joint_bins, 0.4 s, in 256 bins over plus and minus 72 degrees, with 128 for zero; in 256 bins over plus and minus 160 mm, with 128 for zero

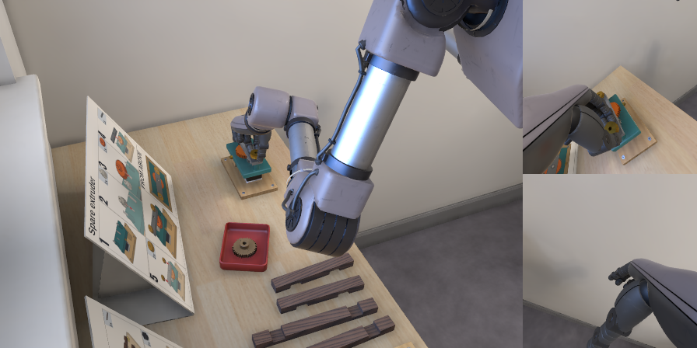R joints 30 -15 62 161 56 -171, 636 -9 973, 0 0 -100, 100 0 0, 96, tips 15 -12 123, 26 105 124, 5 106 125, -16 106 122, -40 102 103. L joints -22 23 117 8 -57 21, 374 376 964, 1 1 -100, -99 -13 -1, 18, tips 17 -30 124, 22 -63 125, 5 -63 125, -12 -43 55, -28 -41 51. Torso joints 720. Base. Camera -570 559 1720, 75 -15 -65, -20 -98 0

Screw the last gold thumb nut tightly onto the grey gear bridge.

128 128 128 128 128 128 255 128 128 128 128 128 128 128 128 128 128 128 128 128 128 128 135 160 119 214 130 35 8 127 128 128 128 128 128 128 128 128 128 128 128 128 128 128 128 128 128 128
